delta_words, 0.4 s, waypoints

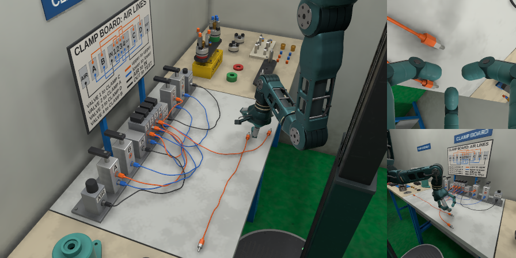R 246 907 1127, -3 84 54, 14 -53 83, 29, tips 0 -22 137, 20 11 136, -20 11 137. Base. Camera 973, 0 64 77, 100 0 0

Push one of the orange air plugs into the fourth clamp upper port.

R right 68 down 16 away 4 tipaway 1 cw 19 tipright 6 open 1t500500500i500500500m500500500 B500500500
